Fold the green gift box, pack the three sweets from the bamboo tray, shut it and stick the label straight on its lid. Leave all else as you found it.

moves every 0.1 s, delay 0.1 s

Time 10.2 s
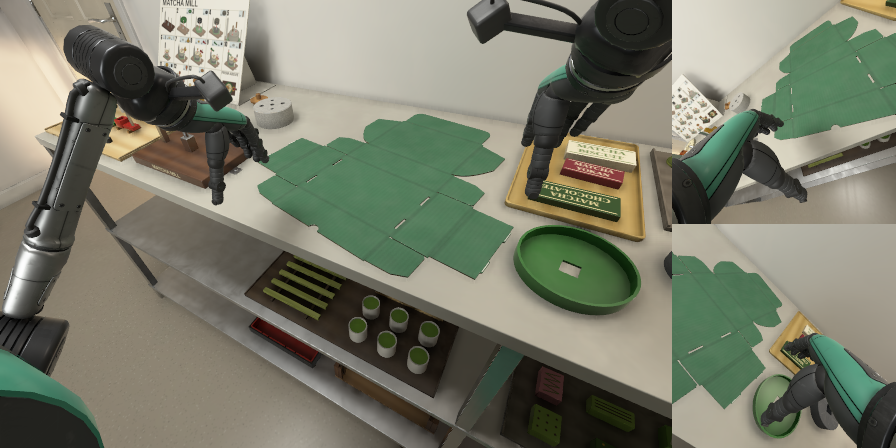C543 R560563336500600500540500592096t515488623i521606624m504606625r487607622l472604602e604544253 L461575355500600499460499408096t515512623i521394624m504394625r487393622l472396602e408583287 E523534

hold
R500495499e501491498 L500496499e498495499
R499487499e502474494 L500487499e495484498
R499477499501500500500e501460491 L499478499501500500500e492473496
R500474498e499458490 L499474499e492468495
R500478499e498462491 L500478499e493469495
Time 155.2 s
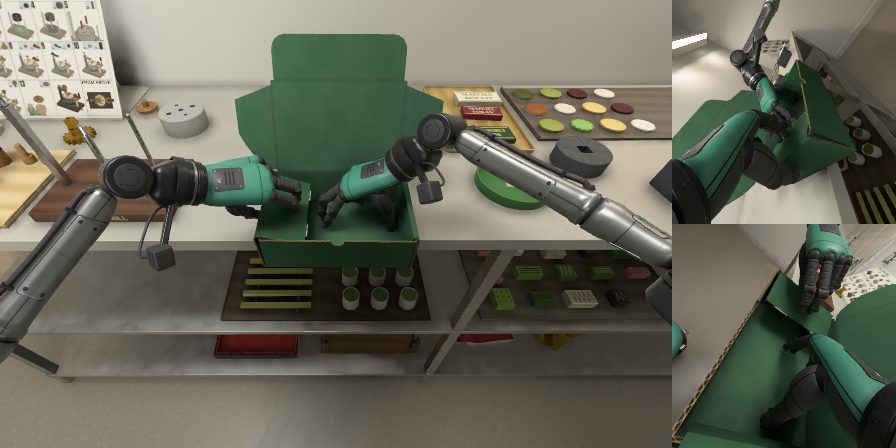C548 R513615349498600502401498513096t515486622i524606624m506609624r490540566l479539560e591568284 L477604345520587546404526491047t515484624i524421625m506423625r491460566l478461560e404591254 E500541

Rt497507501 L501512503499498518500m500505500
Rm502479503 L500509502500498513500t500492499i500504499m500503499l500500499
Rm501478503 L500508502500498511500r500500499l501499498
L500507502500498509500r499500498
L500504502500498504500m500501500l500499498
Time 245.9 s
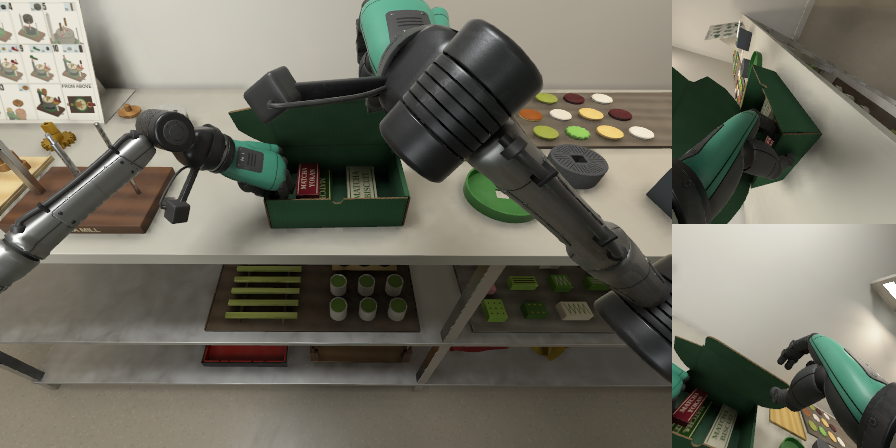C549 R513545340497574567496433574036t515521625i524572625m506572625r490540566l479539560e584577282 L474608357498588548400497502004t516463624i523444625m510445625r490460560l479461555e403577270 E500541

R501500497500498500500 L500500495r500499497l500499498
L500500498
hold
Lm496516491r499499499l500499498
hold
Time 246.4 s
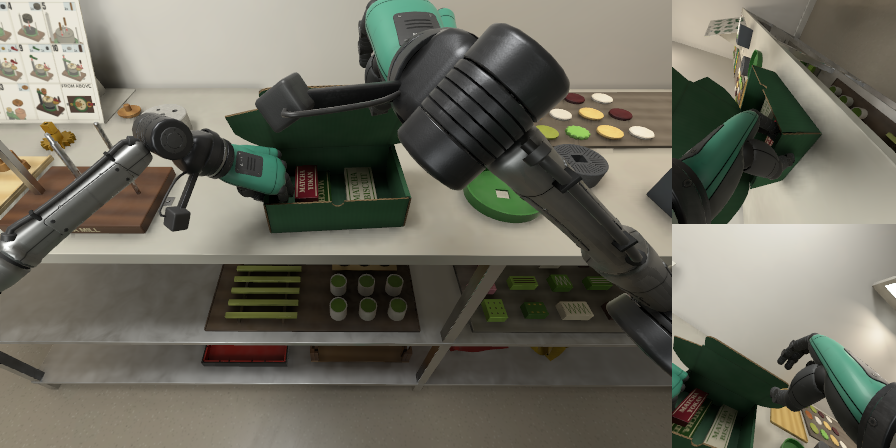C549 R513545339496574567495433574036t515521625i524572625m506572625r490540566l479539560e586576282 L474608356497588547400497500004t516463624i523444625m508445625r490459557l479459552e403577270 E500541

hold
R493506512501499500500 Lm501515491r500499499
R487512523503498500500 L500500500
R486516528504498500500
R488518527504498501500
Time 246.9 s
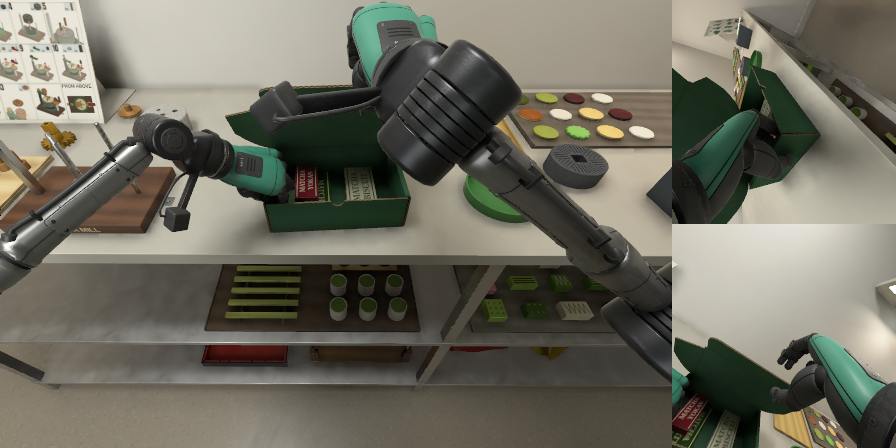C549 R509550347495572569494431572036t515521625i524572625m506572625r490540566l479539560e584578281 L474608356497588547400497501004t514463624i522444624m501446625r490458556l478459551e403577270 E500541

R493521526503499501500
R497522524503499500500e503504495 L500500501
R499514515e504501497 Lt502473488m504515492r500499500
R500505505 L500500500
hold
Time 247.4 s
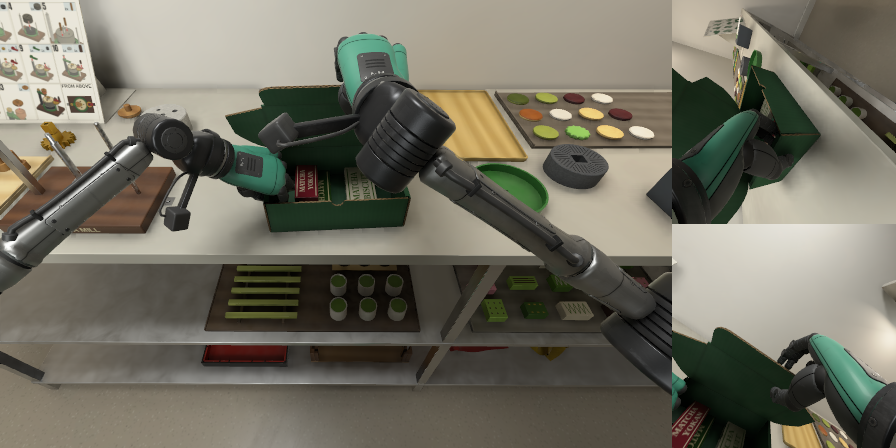C549 R507558356493569572493428569036t515521625i524572625m506572625r490540566l479539560e585580279 L474608356497588547400497501004t514463624i522444624m504445625r490457556l478459551e403577270 E500541

hold
L500501499
R500500500
Rt500506500i500495500m500495500
hold
Rt500506500i500495500m500495500 Lt500473488
Rt500505500i500495500m500495500
Rt500505500i500495500m500495500
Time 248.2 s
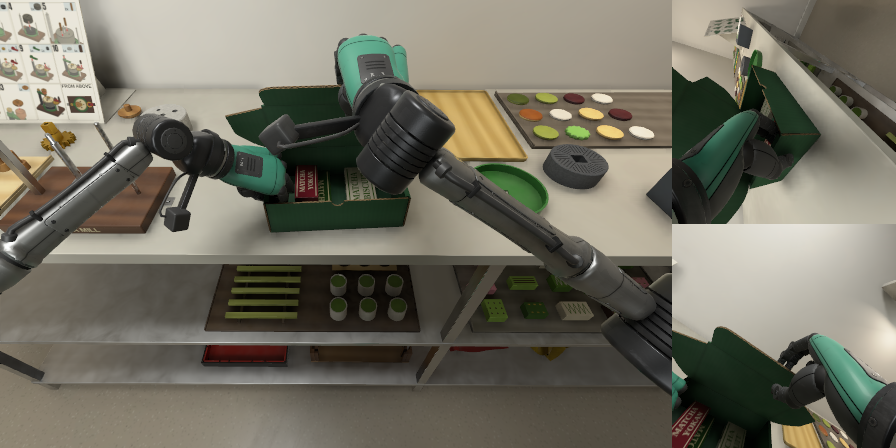C549 R507558356493569572493428569026t515526625i524568625m506567625r490540566l479539560e585580279 L474608356497588547400497500004t514463624i522444624m504445625r490457556l478459551e403577270 E500541

Rt500504500i500495500m500495500
Rt500504500i500495500m500495500
Rt500505500i500495500m500495500
Rt500505500i500495500m500495500
Rt500505500i500494500m500495500
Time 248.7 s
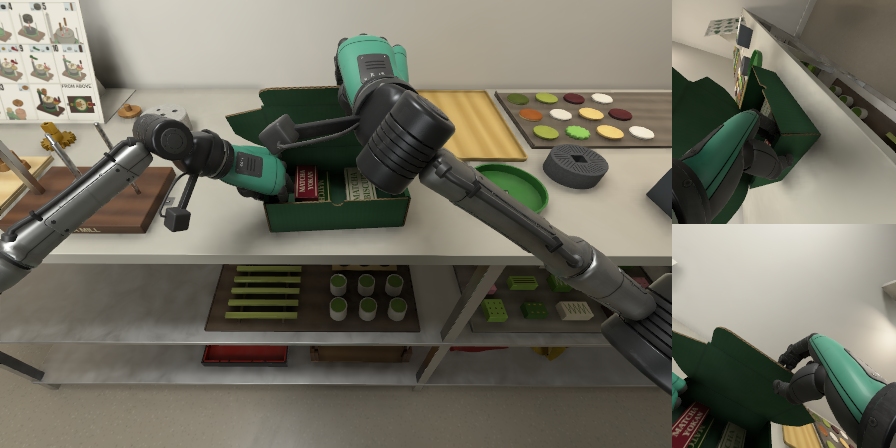C549 R507558356493569572493428569012t515533625i524560626m506560626r490540566l479539560e585580279 L474608356497588547400497500004t514463624i522444624m504445625r490457556l478459551e403577270 E500541

Rt500505500i500494500m500495500
Rt500505500i500494500m500494500
Rt500505500i500495500 Lt500474488m500516491
Rt500504498i499497498m500498498
Rt501510496i498495497m500497497r500500498l500500498
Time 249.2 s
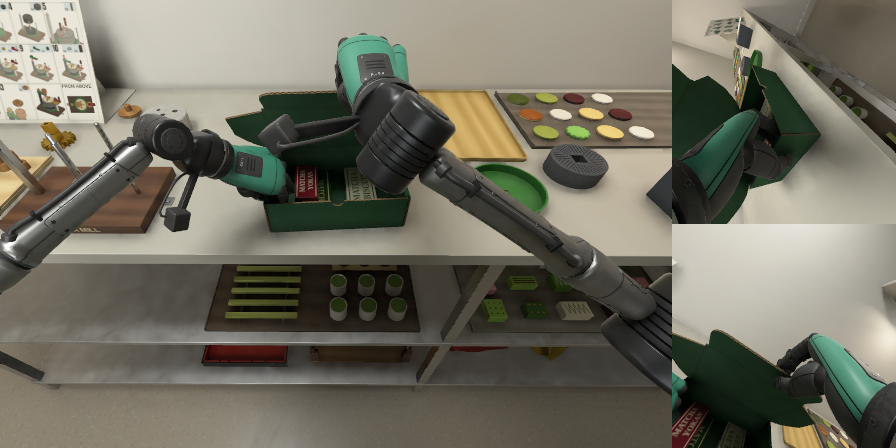C549 R507558356493569572493428569000t515538625i524553627m506553626r490540566l479539560e585580279 L474608356497588547400497500004t514463624i522444624m508446625r490457556l478459551e403577270 E500541

Rt502516493i498494496m499495496r500500497l501500497
R500497506r500500497 Lt499473488i499510496m496515492
R499492517501501501500t501514495i498492497m499494497r500500497l501501497
R498491526502501501500r500500497
R498493530502500500500m500493497r500500497l500500498 Lm504517490
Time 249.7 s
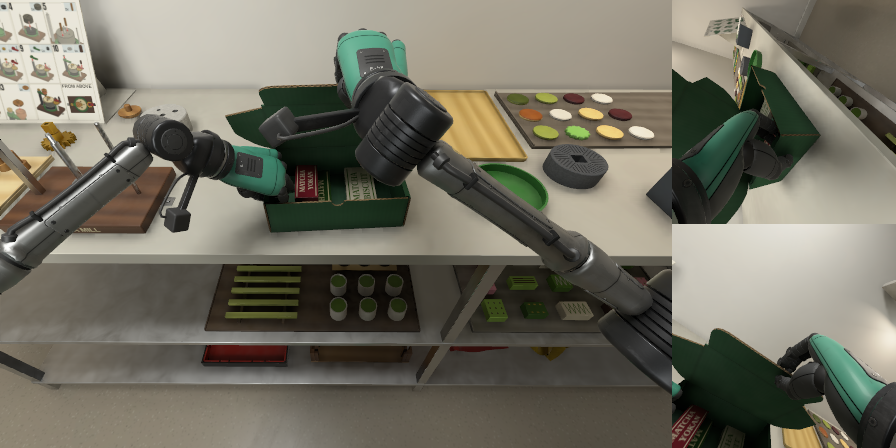C549 R507556361493569572494427568000t515541624i523554625m506554625r490540562l479540556e583579282 L474609356497588547400497500004t512464624i523444624m501446625r490457556l478459551e403577270 E500541

R499499531503500500500t502512496r500500497l500500498
R499505532505500500500e495497504
R499510526505500500500r500501497l500501498e497499501
R500511516
hold
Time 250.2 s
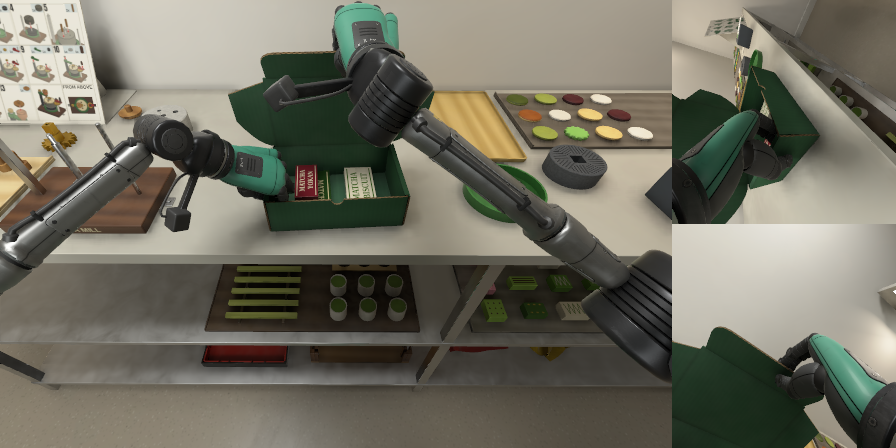C549 R506553375493563578494422562000t515543623i524555626m506555626r490540558l479540553e580577285 L474608357497588547400497500004t512464624i523444625m505446625r490457556l478459551e403577270 E500541

Rt501509497i498489496m499490496r499501499l500501498
hold
hold
R499513510500500500500t501511496i497487495m499488494r500502499
R498517516502500500500t501512496i497486495
R498521518504500500500t502514494i498488496m499489495
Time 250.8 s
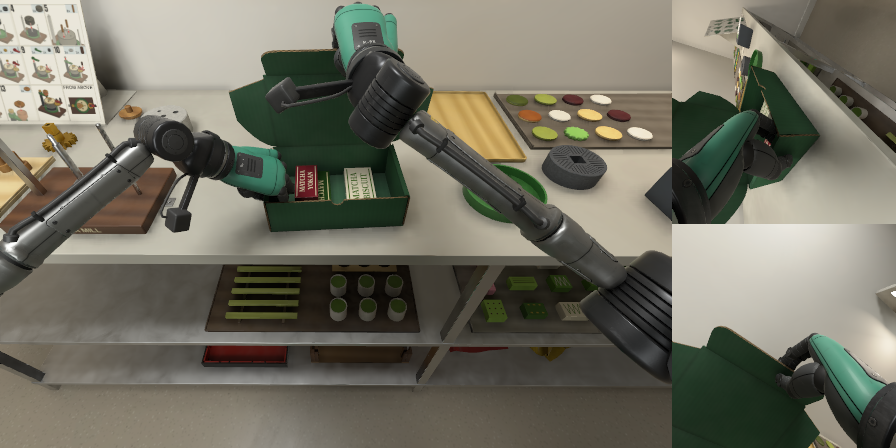C549 R506553376492561579494421561000t515543623i524556626m506555626r490542556l478542551e580577285 L474609357497588547400497500004t512464624i523444625m505446625r490457556l478459551e403577270 E500541

R498524517505500500500t502515494
R498523514507500501500t502516493m500490495
R498523511509500501500 Lt502473488i498511495
R499524509511500501500
R498526508511500501500e495514491
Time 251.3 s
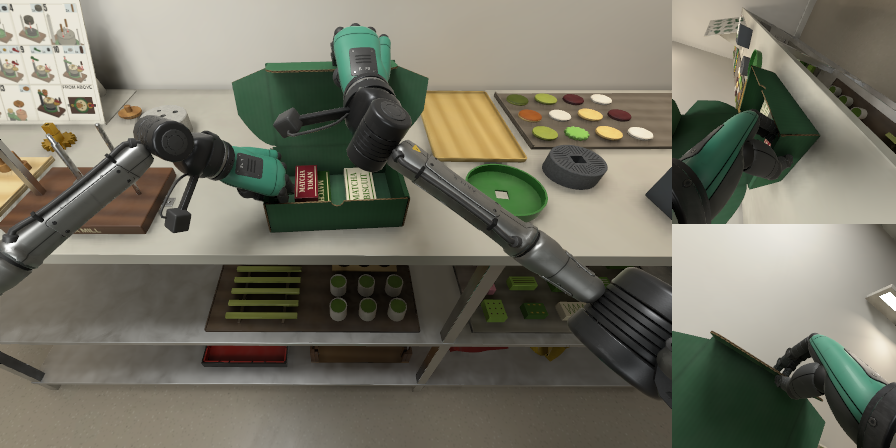C549 R505560383492548587496412548000t516541624i525555626m506556626r490543556l478542551e577583281 L473609356497588547400497500004t513464624i523444624m505446625r490457556l478459551e403577270 E500541

R498527508511500501500e494512493
R498527507509500500500
R498522504504500500500
hold
R498513500497499499500
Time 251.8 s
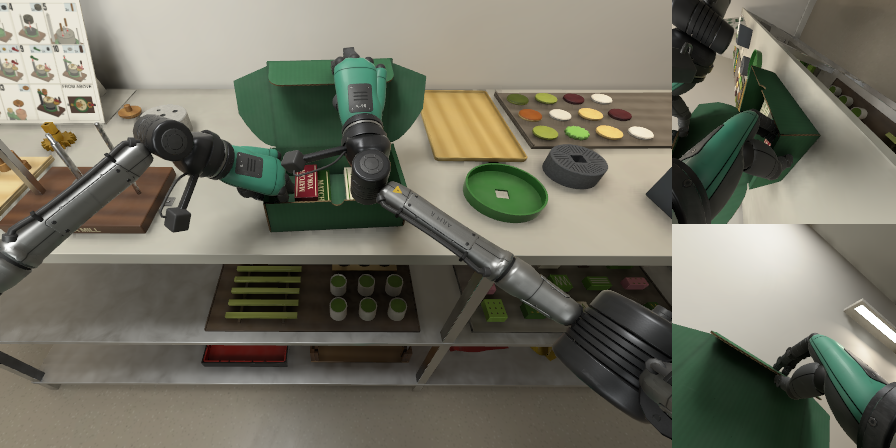C549 R505566386492530595498405530003t516541624i526558627m507560627r490543556l478542551e574586279 L474609356497588547400497500004t513464624i523444624m505446625r490457556l478459551e403577270 E500541

R498512500
hold
hold
R498503491493500499500t501508497i498492498m499492497
R498495483490500499500t500499500i500499500m500499500 Lt503473488
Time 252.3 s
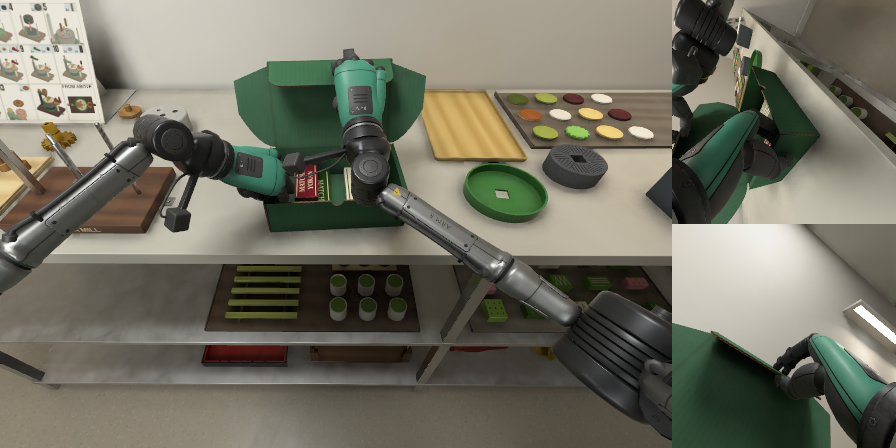C549 R505566385492532595498405531003t516541624i526559627m507560627r490543556l478542551e575587278 L474609356497588547400497500004t513464624i523444624m505446625r490457556l478459551e403577270 E500541

R498490477490499498500i500501500m500501500
R498487476493499498500t500499500i500501500m500502500
R499488474t500498500i500502500m500503500
R501492473t500497500i499503500m500503500e511501493
R501497472500500500500t500491500i499508498m500506499r500498503l500499503e511503491
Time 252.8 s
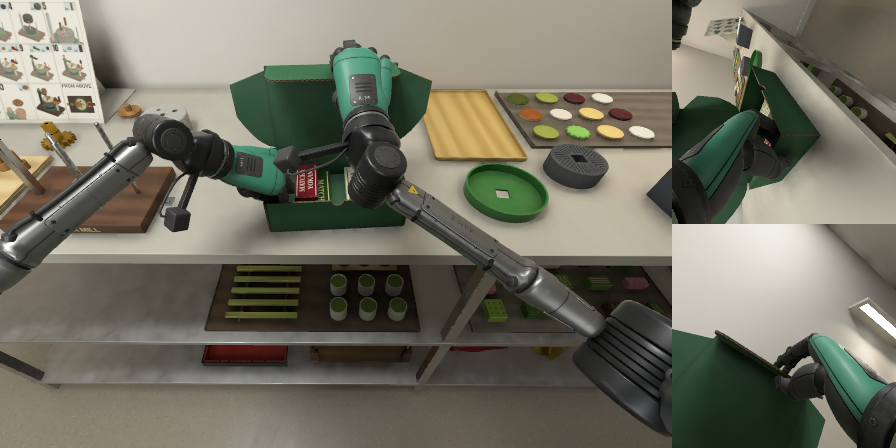C549 R505560372492540591496408540010t516538624i526563628m507563627r490543556l478542551e581587275 L474608356497588547400497500004t513464624i523444624m505446625r490457556l478459551e403577270 E500541

R502501471501500500500t500486500i498513497m500510498r500497504
R502505471502500500500t500486500i498514497r500498506l501498506
R502506472502500500500i499505499m499505499l500499503
R504504470t500495500i500499500
R506501468r500500502l500500502e513504486
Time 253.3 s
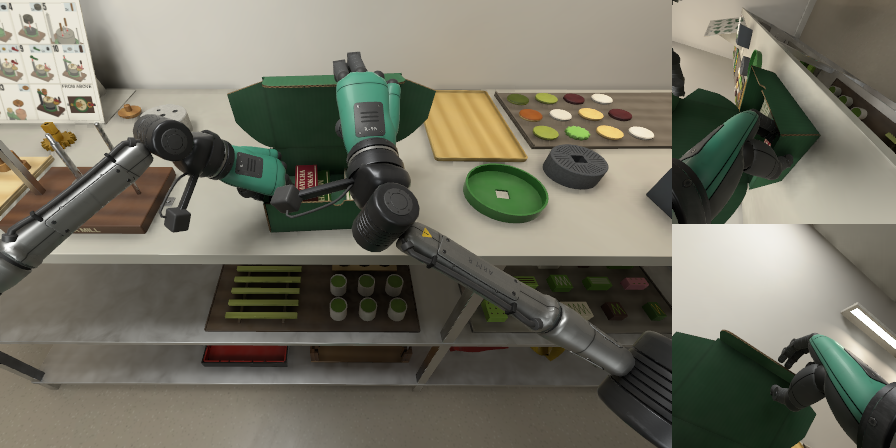C549 R506562359492538592496408538037t515523624i524575625m506574626r490540562l478540556e585591269 L474609356497588547400497500004t513464624i523444624m505446625r490457556l478459551e403577270 E500541

R509498467500501500500m500499500r500500502e514502486 L499500499500502500500
R511497468499502500500i500499500r500500502e514502486 L499500498500503500500
R513497469498502500500r500500502l501500502e513502486 L499500497500503500500
R513497471497503500500r500500502e512501487 L499500497500503500500
R509497482e507501492 L499499497500504500500
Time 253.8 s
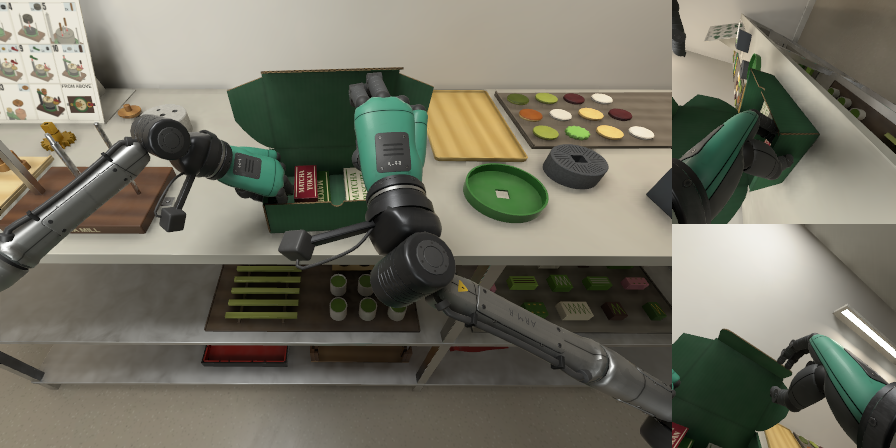C549 R512561342494540592497408540036t515522624i524573625m506573625r490540565l479539559e592592261 L473608355499588547400497504004t514464624i523444624m505446625r490457556l478459551e402577269 E500541

L499499497500504500500
R500501500 L499499498501504500500
L499499498500503500500
L500499498500502500500t501474489i497513495m500517489
L500499499
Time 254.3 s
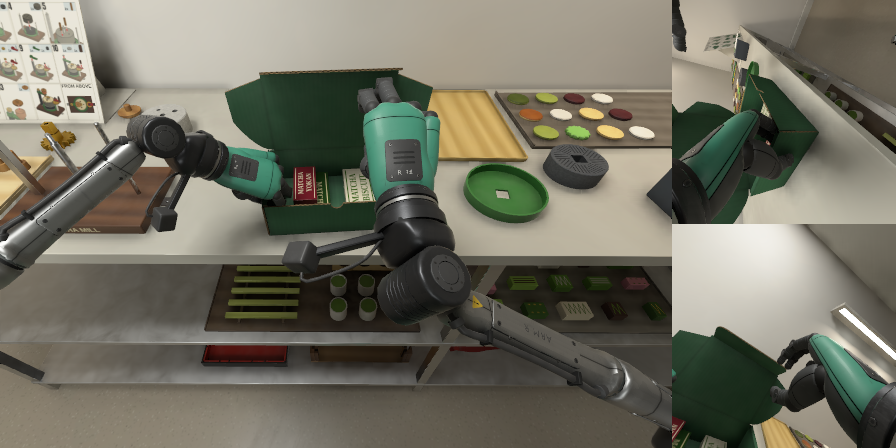C549 R513560338495541591498409541036t515522624i524572625m506573625r490540566l479539559e594592259 L473608354502588547401497510004t515464624i523443625m505446625r490457556l478459551e402577269 E500541

hold
hold
R517500509494506497500 Lt500486495i499507497m500509495
R533501517489513495500 Lt499500500i501500500m499500500
R540501521487516494500 Lt500501500i500499500m499499500
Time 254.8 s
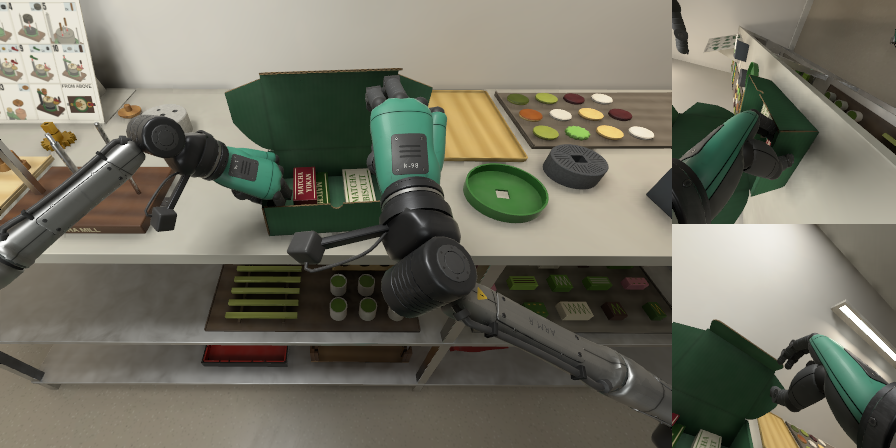C549 R521561342504548588499412548036t515522624i524572625m506573625r490540566l479539559e594592260 L473608354502588547401497510005t515465624i523443625m506446625r490457556l478459551e402577269 E500541

R540502521486516494500e500492513 Lt500501500i500498500m499499500
R540502522486516494500e499490515 L500499502t500501500i499498500m500498500
R539502523486517493500e496491516 L499498504t500502500i500497500m500497500
R534503523486517492500e489492519 L499495504t499508499i500492500m500489499r500502503l500500502
R527504522486517491500e484491523 L499490504500498499500t500513500i501487500m501485500r500503504l500501503
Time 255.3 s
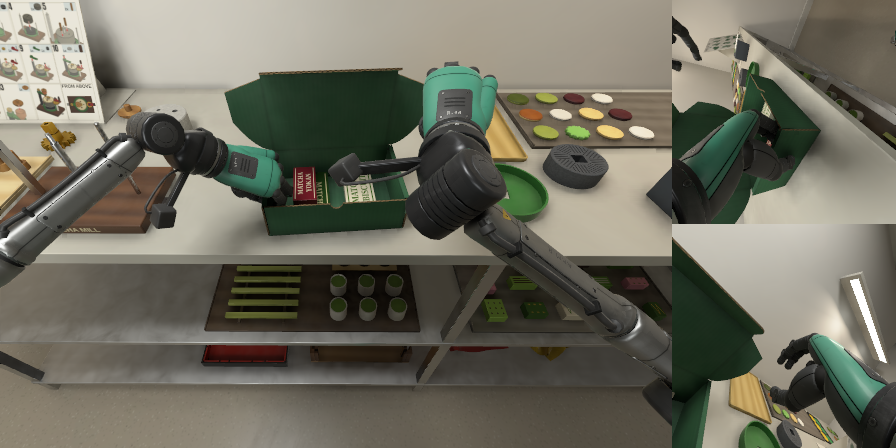C549 R542563353535565567506427568036t515522624i524572625m506573625r490540566l479539559e592587268 L473607355502588547401497511015t515469624i523438625m505440625r490457557l478459551e402576270 E500541

R521505522486517490500 L497474501500490494500t500510500i501490500r500502507l501502506
R519505523485518489500 L494460497501480490500l500501504
R518506522485518488500 L490465495503473490500r500500504l500500503
R518506522486517489500 L488478496506469492500l500500502
R515507524486516490500 L485488497507467494500r500500502
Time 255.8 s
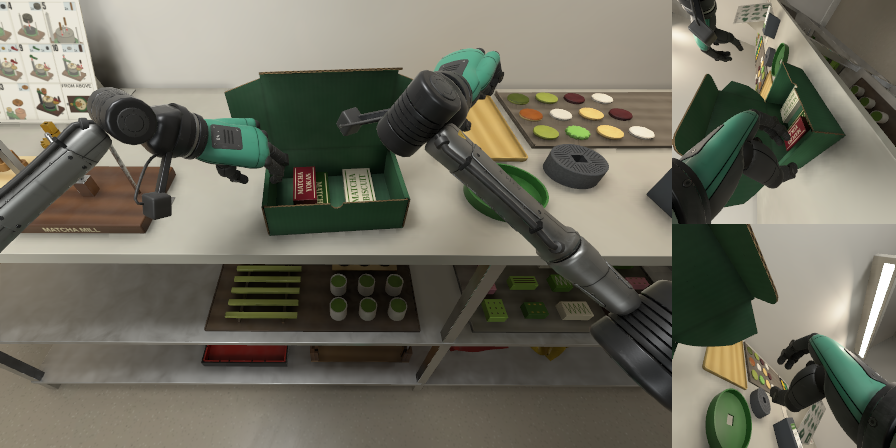C549 R554566364565569532518445581036t515522624i524572625m506573625r490540566l479539559e581580281 L469593355496586551404510474036t515479624i524428625m506428625r490460564l478460557e396575264 E500541

R511507523487514493500 L484490498507467495500r500500502l500500502
R506504517493507504500 L483490499507467495500
R504500509500499517500 L482489499507466495500l501500501
R503499505504495523500 L483489498508466495500l501501501
R504499505505495525500 L483489498508466495500
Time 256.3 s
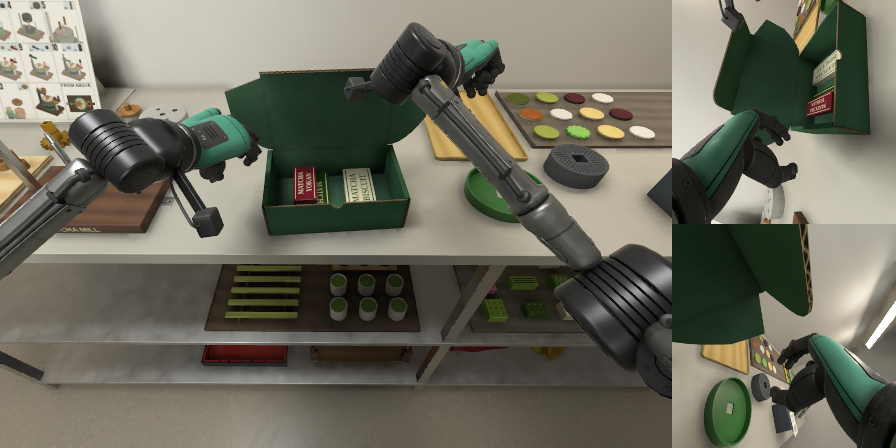C549 R558569371560578518531457585036t515522624i524572625m506573625r490540566l479539559e574577286 L460588354475581552432523430036t515479624i524428625m506428625r490460566l479460559e396579258 E500541

R503500506505495525500e506507493 L483491500507466495500
R501501506504495525500 L484492502506467494500
R501501506504495524500 L486492505504473488500
R501501506504495524500 L489491508501480481500
R501501506504495524500 L491492512499488474500
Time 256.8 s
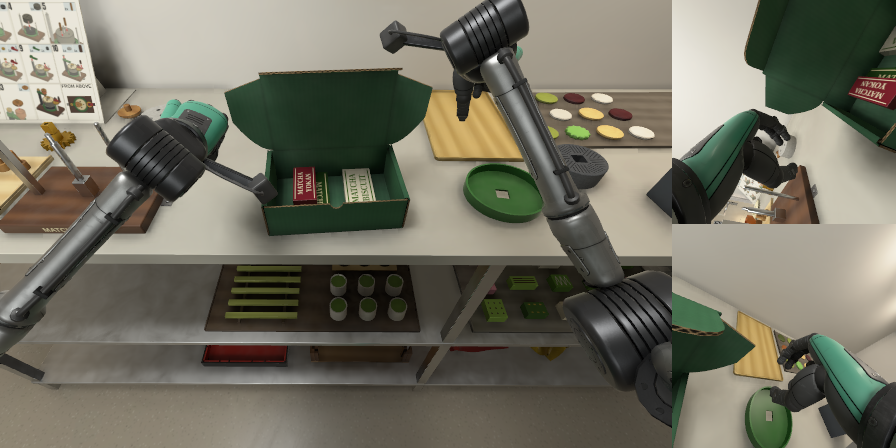C549 R557570374518594528541467585036t515522624i524572625m506573625r490540566l479539559e576581282 L451582355462582542482538409036t515479624i524428625m506428625r490460566l479461560e406588261 E500541

R500501506504495525500 L493492514499493470500
R499502506504496525500 L494493516499495467500
R499503506504496524500 L494493517499496466500
R500503507504495524500 L494494517500496466500
R501503507504495524500 L494494516500496467500
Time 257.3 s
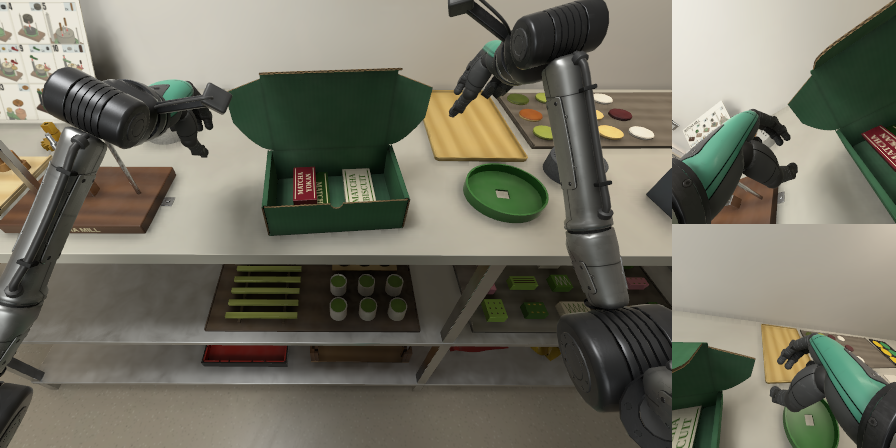C549 R555571379469588535545482587036t515522624i524572625m506573625r490540566l479539559e574588277 L450579364514592537519535408036t515479624i524428625m506428625r490460566l479461560e414593262 E500541

R500504507504495524500 L495494516500496467500
R500505507504496524500e498509491 L495495517499495466500
R499505507504496525500e506507491 L495497517499495466500
R499505507504495525500e506506491 L496497516500496467500
R499504507504495524500 L497497516500496467500
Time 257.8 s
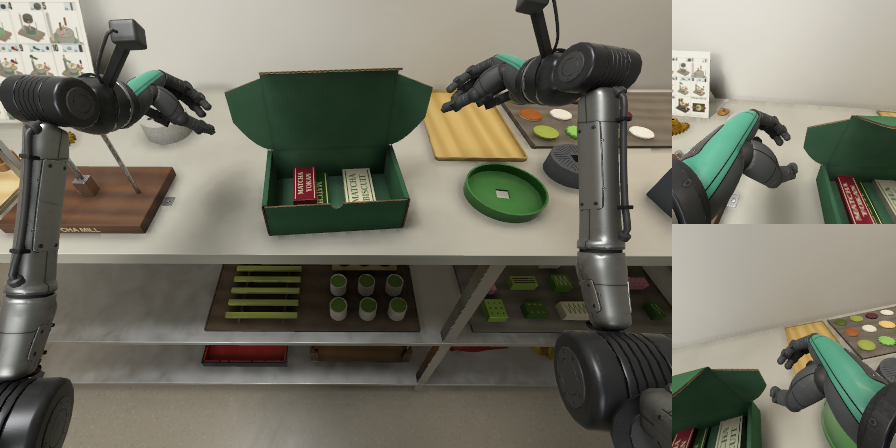C549 R553572382435566536543494590036t515522624i524572625m506573625r490540566l479539559e574591273 L449575372558572539540516410036t515479624i524428625m506428625r490460566l479461560e422596263 E500541

R499504506504496523500e497505494 L497497515500496469500
R499503504503498515500e500503495 L497498509500497480500
Re502501498 L499499503
hold
hold
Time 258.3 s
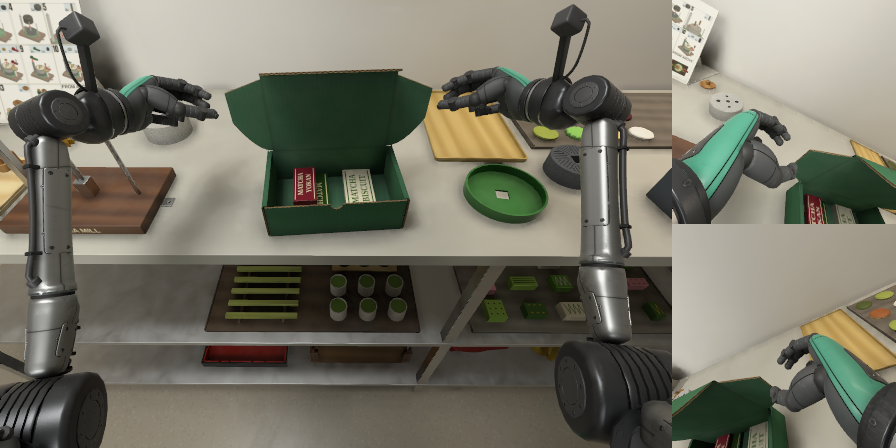C549 R552573384418545535540501592036t515522624i524572625m506573625r490540566l479539559e574594271 L449574377578547541547499412036t515479624i524428625m506428625r490460566l479461560e429598264 E500541

L500499500500500500500
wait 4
R499499500
hold
R499500500500499500500
hold
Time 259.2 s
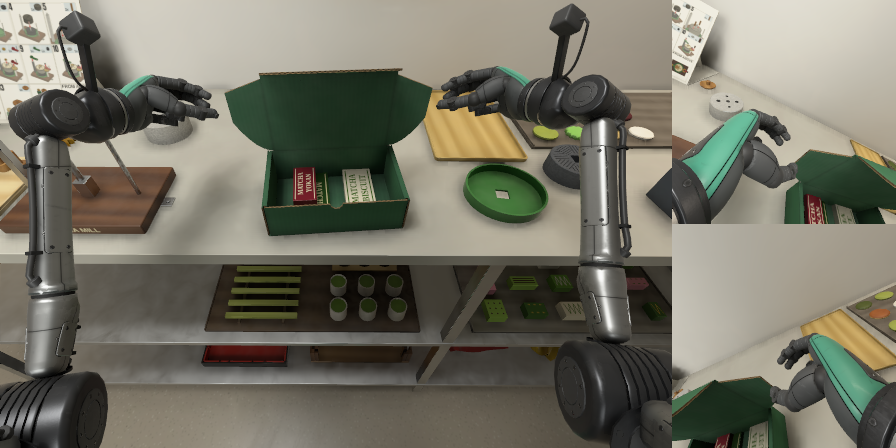C549 R552573384418545535540501592036t515522624i524572625m506573625r490540566l479539559e574594271 L449574377578547541547499412036t515479624i524428625m506428625r490460566l479461560e429598264 E500541

hold
R500499499500501500500 L501500500500499500500
R498499498500502501500 L502500500
R491500498500502501500e501503496 L509500501
R485500498e505502496 L515500501
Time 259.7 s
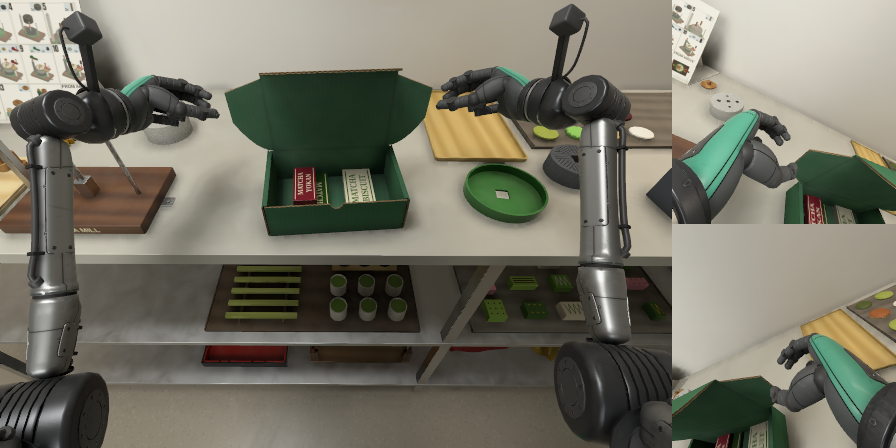C549 R551573384418545536540501592036t515522624i524572625m506573625r490540566l479539559e574594270 L449574377578547542548499412036t515479624i524428625m506428625r490460566l479461560e429598264 E500541

R482500498e502501498 L519499502e502500501
R482499498 L520499502e496499500
R481499498 L519499501e498499501
R482500499e498501500 L517500501
R488500499e502500499 L511499501
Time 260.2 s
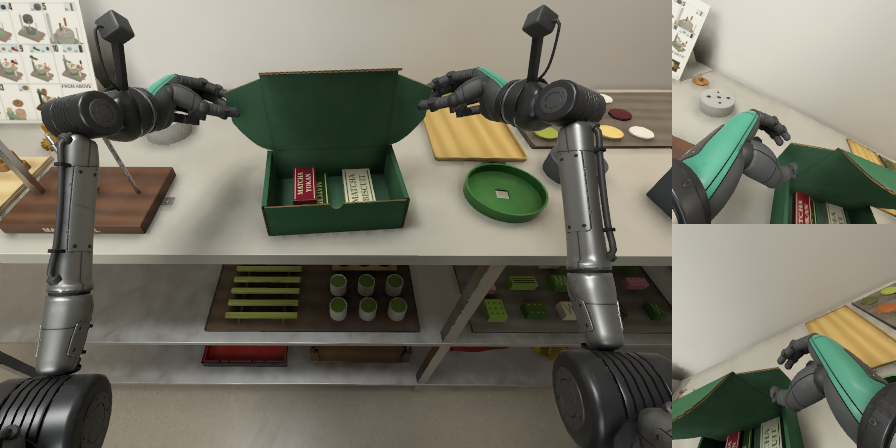C549 R542573383418545536541501591036t515522624i524572625m506573625r490540566l479539559e573595269 L458574378577547542548499412036t515479624i524428625m506428625r490460566l479461560e430598265 E500541

hold
hold
hold
Rt500502500i500498500m500497500 Lt500498500i500502500m500503500
Rt500504500i500496500m500495500 Lt500496500i500504500m500505500
Rm500495500 Lm500505500
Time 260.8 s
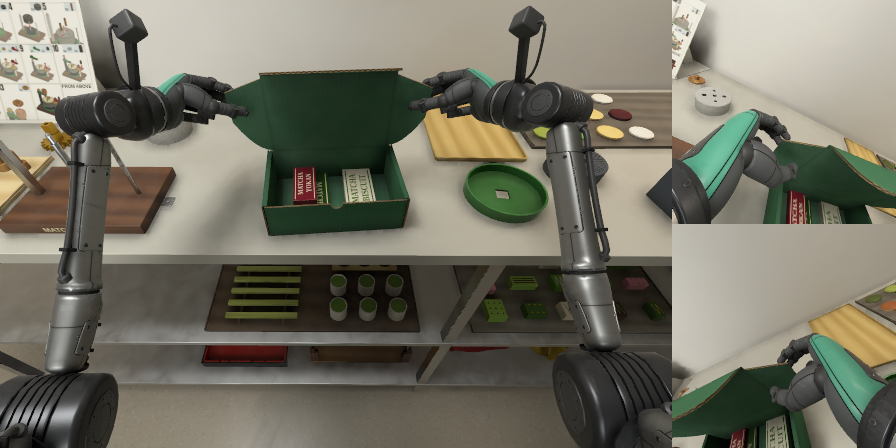C549 R539573383418545536541501591035t515522624i524572625m506572625r490540566l479539559e574595269 L461574378578547542548499412035t515478624i524428625m506429625r490460566l479461560e431598265 E500541

Rt499503500i500496500m500495500 Lt500497500i500504500m500505500
Rt499503500i500496500m500495500 Lt500497500i500504500m500505500
Rt500503500i500496500m500495500 Lt500497500i500504500m500505500
Rt500503500i500496500m500495500 Lt500497500i500504500m500505500
Rt500503500i500496500m500495500 Lt500497500i500504500m500505500
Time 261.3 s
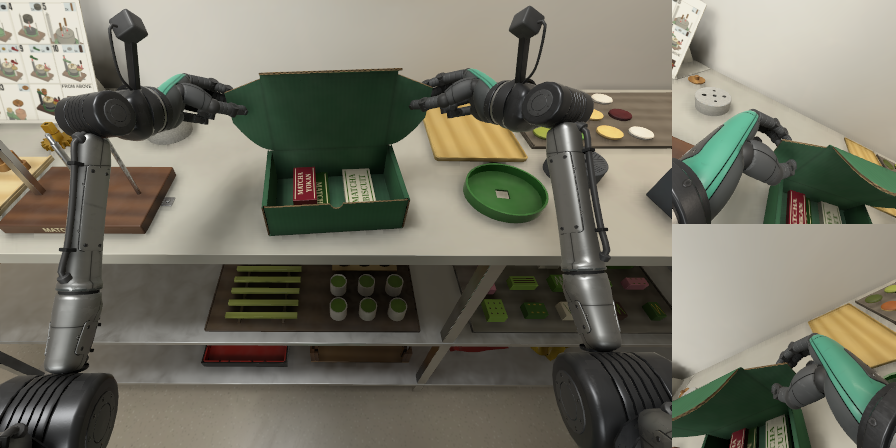C549 R539573383418545536541501591021t515528624i524565625m506563625r490540566l479539559e574595269 L461574378578547542548499412021t515473624i524435625m506438625r490460566l479461560e431598265 E500541

Rt500503500i500496500m500495499 Lt500496500i500504500m500505500
Rt500504500i500496500m500494499 Lt500496500i500504500m500506499
Rt500504500i500496500m500495500 Lt500496500i500504500m500506499
Rt500504500i500496500m500495500 L500500499t500496500i500504500m500505500
Rt500504500i500496500m500495500 Lt500496500i500504500m500505500
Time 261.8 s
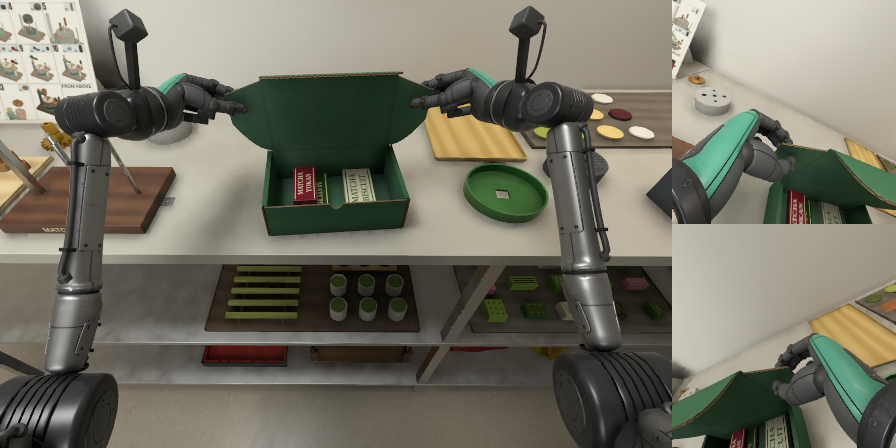C549 R539573383418545536541501591010t515533624i524559625m506556625r490540566l479539559e574595269 L461574378578547542548499412009t515467624i524441625m506445625r490460566l479461560e431598265 E500541

Rt500504500i500495500m500495500 Lt500496500i500505500m500499500
Rt500499500i500495500m500500499 Lt500501500i500505500m500499499
Ri500495500m500501499 Li500505500
Rt500504499i499499499m500496498 Lt500496499i500500499m500504499l500500499
Rt501510498i499499499m500493498r500500498l500500499 Lt501490497i499501498m499507498r500500498l500500498
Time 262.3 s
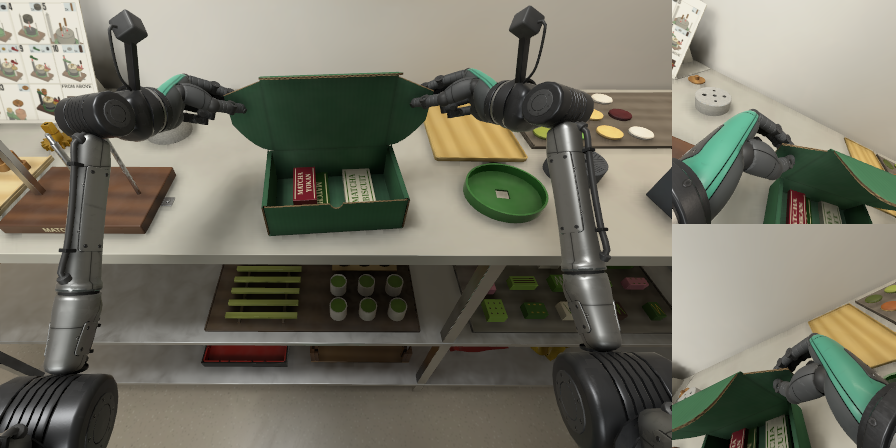C549 R539573383418545536541501591005t515533624i524552625m506554625r490540566l479539559e574595269 L461574378578547542548499412005t515467624i524448625m507445625r490460566l479461560e431598265 E500541

Rt501514496i498497498m499492497r500500497l500500497 Lt501487496i499502498m499507497r500500497l501500497
Rm499492496 Lt501489497m499507497r500500497
R500500499500501500500m499491496r500500497l501500497 L500500499500499500500r500500497l501499497
R499501496501506502500r500500497 L501501496501493498500t501489497m499508496r500500497e500506491
R498501492502511504500l501501498e495512485 L502501491502487496500i499502500r500500497l500500498e501510483
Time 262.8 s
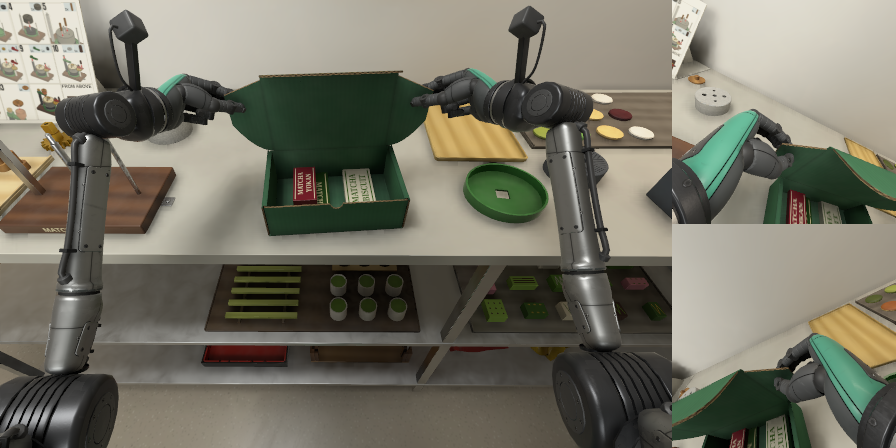C549 R539573383419544538542501591000t515537624i522551624m507553626r490540562l479539556e573596268 L461574378577547543549499413000t515463624i523449624m506446626r490460562l479461556e431599263 E500541

R497501489503514505500m498491495r500500497l500500498e498513481 L504502488504485495500m500509496r500500497l500500498e503512480
R496501489503514505500e498512481 L505502488504485495500i499503499l500500498e507512480
R494502490503514505500m499490495r500501497l500500498e494512483 L507502490504485495500r500499497l500499498e511511482
R492502491503514505500e489511484 L509502491504484495500e514510484
R490501490504513505500e486510484 L511502490505484495500e517509485
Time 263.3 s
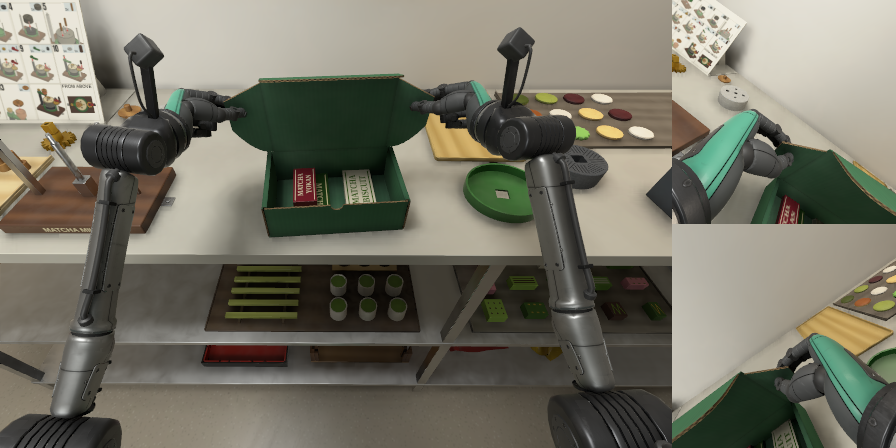C549 R539573379427535559563500577000t514538623i522551624m507553626r490541558l479540553e570602258 L462574374566537566571500430000t514462624i522449624m508446626r491459558l479460553e435605254 E500541

R488501490505513505500i500497499m498489495r500501498l500501499e482510485 L513502490506485495500t503492497m498511494r499499499l500499499e520508486
R486501491505513505500e479509486 L515502492506485496500e522507488
R485501492504514504500e476507489 L516502494506485496500e523505491
R483501494504514503500t502509497i499496498r499501499l500501499e474505492 L518501495505485496500i499505498m498509496r500499499l500499499e524502495
R481501495503514503500e473502495 L520501497504485497500e524500501
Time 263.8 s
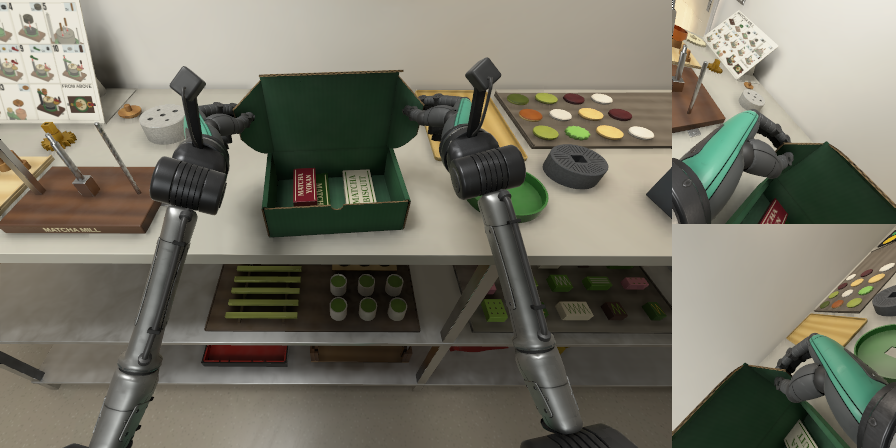C549 R534573375442525578580500559000t515538624i523552625m506551625r490542556l478541552e560607252 L468574370547525585588500452000t515461623i523448624m507448625r490458557l478459552e445608248 E500541

R478501497502514502500m500493497e473499500 L524501500503484499500m499507497r500499499e524496509
R476500499501514501500e475497506 L525500503501485500500e522494515
R482499500500509500500e484497506 L518499503500491500500t501489497m500505498e515495513
L511499502500497499500e507497506
R493498500 Lt499490497i499508497m499508497
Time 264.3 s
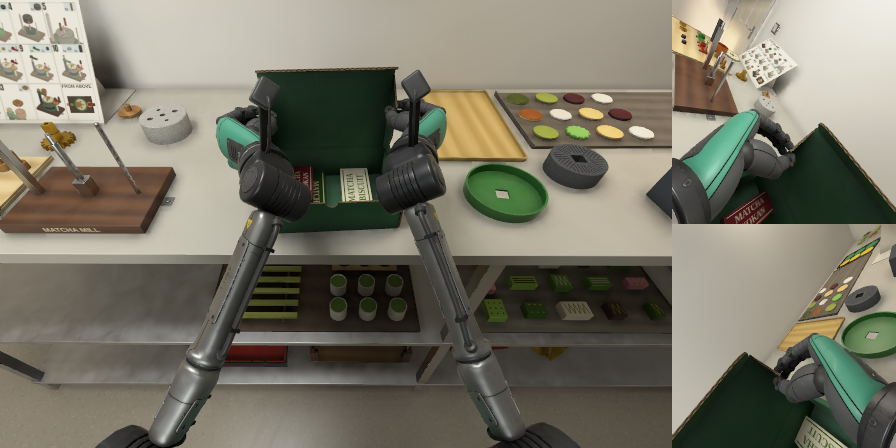C549 R527574374461522590592500540002t517537624i523554625m507554626r490542556l478542551e551606252 L475574370525522594597500474003t517463624i523446625m507446626r490457556l478458551e454606252 E500541

hold
Rt499510497i498492497m498489495r500501500
R494500500 L505500500500503500500
R494504494e510502497 L506504494500504500500e489502497
R494508487499497500500e520504494 L507508488499506500500e478504494
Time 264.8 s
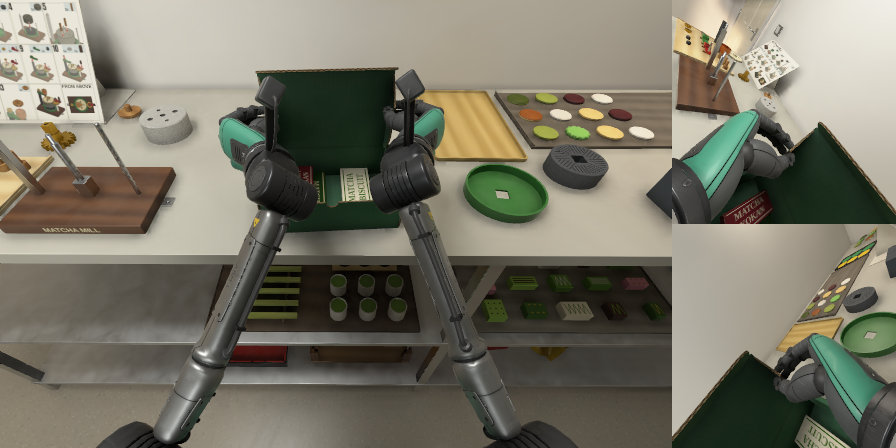C549 R527574373461521590592500540002t516537624i523555625m507554626r490543556l478542551e552606252 L475575369525521594597500475003t516463624i524445626m507445626r490457556l478458551e453606252 E500541

R495511484498494500500e528504494 L507511486498508500500e471503494
R497512486498492500500t501509497i499492497e532502494 L506512488498509500500e468502494
R498513489497491501500e534500495 L505512490498510499500t500490497m499511494e467500495
R497514490497490501500e529500493 L505513491497510499500e472500492
R498515490497490500500e523500489 L505514491497510500500
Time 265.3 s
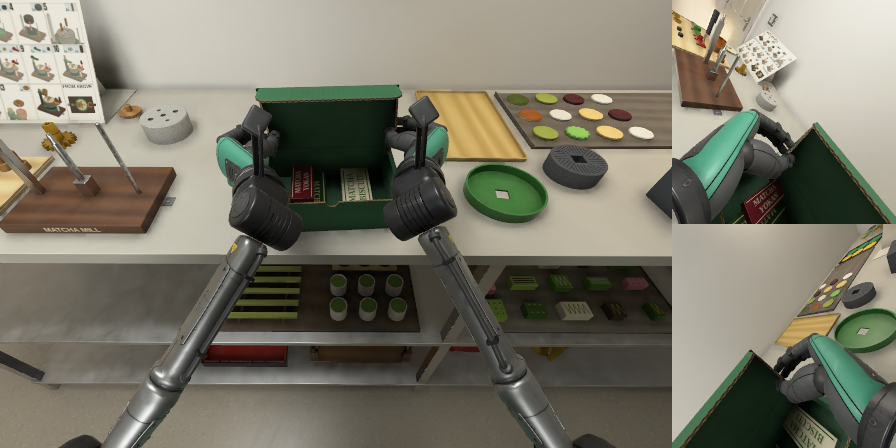C549 R527579366453523585588501548005t514536624i524556626m507556628r490543556l478542551e567607249 L476580362535523591593498464007t515465625i524443626m507444627r490457556l478458551e438607249 E500541

R498516491497490500500e520500488 L505515491497510500500
R498515492497490501500t503510497m498486493e520499490 L504515493498511500500
R498516493497490501500 L504515494498511500500m499510496
R498516494498490500500 L503515495497510499500t502485495i498510497
R499515495498490500500t505512497 L503514495497510499500
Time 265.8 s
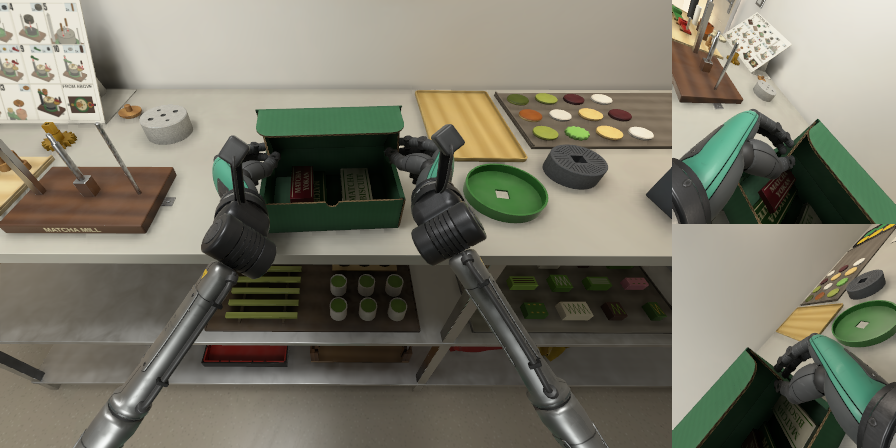C549 R528586361442525578581502559007t514534624i525556626m505556627r490543556l478542551e576607243 L475587358547525585588497452009t515467625i525442627m507445626r490457556l478458551e429607242 E500541

R500516495498491501500 L502516495498510500500
R501517495498491501500 L500517495499509500500
R504513497498491501500 L497513497499509500500
R505506500498492500500 L496506499499508500500
R503502501499494500500t504516496 L498502500499506500500
